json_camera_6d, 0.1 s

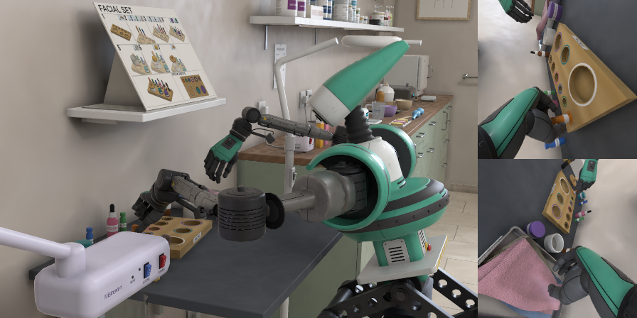R -57 57 2142, -23 81 55, -60 32 -73, 26, tips 15 26 124, 21 68 125, 4 67 125, -13 67 122, -27 70 109. L -263 189 1729, -64 75 18, -5 18 -98, 7, tips 15 -31 124, 15 -62 125, 7 -45 63, -10 -43 56, -22 -42 51. Base. Camera 1343, 2 -98 -18
{"right": {"position": [-0.057, 0.057, 2.142], "rotation": [0.765, 0.494, -0.413, -0.603, 0.325, -0.729], "gripper": 0.026, "thumb": [0.015, 0.026, 0.124], "index": [0.021, 0.068, 0.125], "middle": [0.004, 0.067, 0.125], "ring": [-0.013, 0.067, 0.122], "little": [-0.027, 0.070, 0.109]}, "left": {"position": [-0.263, 0.189, 1.729], "rotation": [0.770, 0.634, 0.075, -0.055, 0.183, -0.981], "gripper": 0.007, "thumb": [0.015, -0.031, 0.124], "index": [0.015, -0.062, 0.125], "middle": [0.007, -0.045, 0.063], "ring": [-0.010, -0.043, 0.056], "little": [-0.022, -0.042, 0.051]}, "base": [0.000, 0.000, 0.000]}

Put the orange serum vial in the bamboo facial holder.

{"right": {"position": [-0.057, 0.057, 2.142], "rotation": [0.765, 0.494, -0.413, -0.603, 0.325, -0.729], "gripper": 0.026, "thumb": [0.015, 0.026, 0.124], "index": [0.021, 0.067, 0.125], "middle": [0.004, 0.067, 0.125], "ring": [-0.013, 0.068, 0.122], "little": [-0.027, 0.069, 0.109]}, "left": {"position": [-0.263, 0.190, 1.729], "rotation": [0.770, 0.634, 0.075, -0.055, 0.183, -0.982], "gripper": 0.009, "thumb": [0.016, -0.029, 0.124], "index": [0.015, -0.064, 0.125], "middle": [0.007, -0.045, 0.063], "ring": [-0.010, -0.043, 0.055], "little": [-0.021, -0.042, 0.051]}, "base": [0.000, 0.000, 0.000]}
